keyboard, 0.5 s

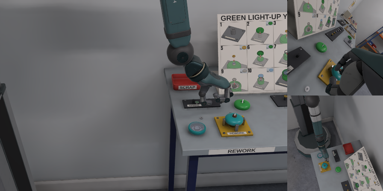R 220 560 822, 6 100 0, 99 -6 8, 10, tips 17 29 107, 18 65 108, 7 44 74. Camera 627, -1 53 85, 100 2 0

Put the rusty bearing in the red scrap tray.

> d56 f4 s28 e3 x1
